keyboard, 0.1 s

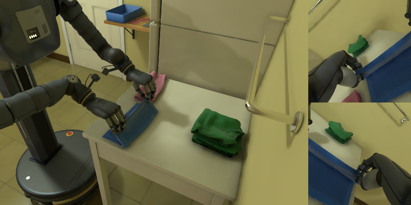R -107 551 560, 36 92 -15, 85 -39 -37, 2, tips 16 42 122, 20 60 125, 4 60 125, -12 55 121, -27 57 109. L -12 555 741, 31 93 -20, -78 37 51, 1, tips 16 -42 122, 21 -59 125, 4 -58 125, -13 -53 122, -28 -55 109. Base. Camera 1422, 2 61 79, 100 -4 0

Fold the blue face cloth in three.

R> a2 f2 w1 x2 L> a2 f2 w1 k1 x1
